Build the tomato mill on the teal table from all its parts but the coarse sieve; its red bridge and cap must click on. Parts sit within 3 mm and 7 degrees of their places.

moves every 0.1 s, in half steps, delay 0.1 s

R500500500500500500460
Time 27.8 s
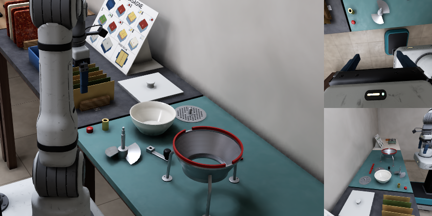C530 R449693613500600500551500414110e451601526

R513506503500500500460
R529514509500500500460
R557528517500498500460
R579538525500498500460
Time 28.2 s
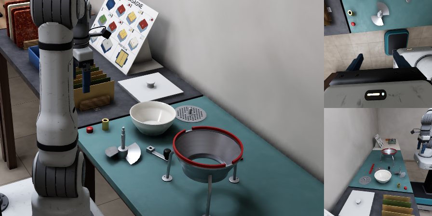C530 R453695614500600500551500414085e451601527

R595546531500498500460
R599548532500496500460
R602550532
R602550532501496498500
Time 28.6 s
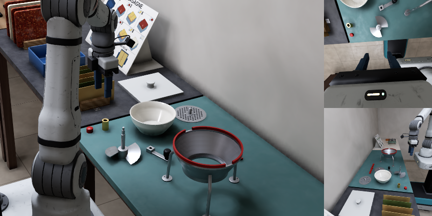C530 R472704620500600500553500415049e455603537

R602552532
R599552532501498498500
R599552532501498498500
R599552532501496498500
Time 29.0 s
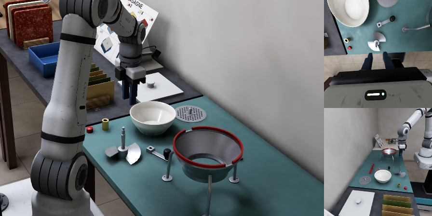C530 R492714627499600500555500416032e463607550

R600552530
R599554532500496500500
R599556532
R598558530500496497500
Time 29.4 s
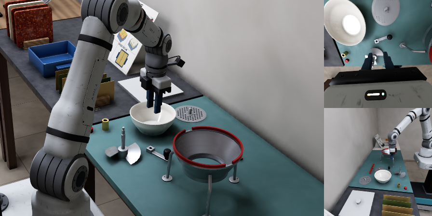C530 R512725633499600500557501418032e475615561

R596560529
R593560529501496498500
R592564531
R589570528500498500500
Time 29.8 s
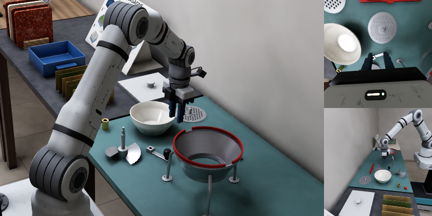C530 R532737639500600500559500419032e487627572

R570568523501498498500
R550562516501498498500
R526544509501498498500
R510526503
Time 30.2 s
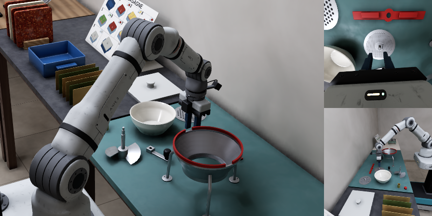C530 R545751643499600500560500420032e498640579

R502512501
hold
hold
hold
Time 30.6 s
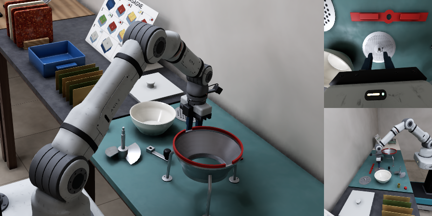C530 R545753643500600500560500420032e499643580

R500518497
R501536493
R501552493
R503550497
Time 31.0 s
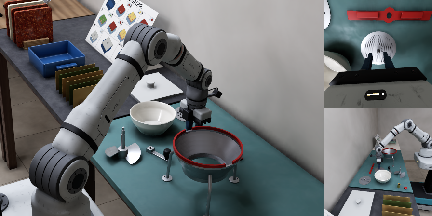C530 R545758642500600500560500420032e500644581

R500540497
R500524500
R498510499
hold
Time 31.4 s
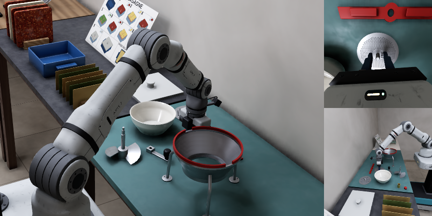C530 R546765642500600500560500420032e502648583

hold
hold
R500500500500500500468
hold
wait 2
